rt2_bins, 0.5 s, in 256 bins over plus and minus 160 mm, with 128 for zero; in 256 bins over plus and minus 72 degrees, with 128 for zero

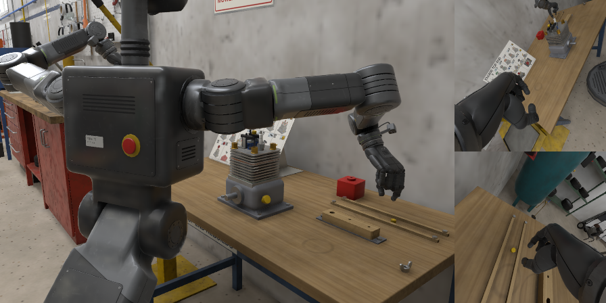R 435 -535 846, -1 1 -100, -63 -77 0, 14, tips 15 26 125, 16 67 125, 6 44 74, -10 40 66, -21 39 59. L 412 361 1114, 0 0 -100, -50 87 1, 12, tips 17 -28 106, 17 -67 108, 6 -43 74, -10 -40 66, -21 -39 59. Base. Camera -688 -572 1233, 87 42 -24, 44 -90 -1

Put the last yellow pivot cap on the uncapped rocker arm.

0 128 112 99 128 128 143 217 128 128 128 128 128 128 128 128 128 128 128 128 128 128 128 128 128 128 128 128 128 222 128 128 128 128 128 128 128 128 128 128 128 128 128 128 128 128 128 128
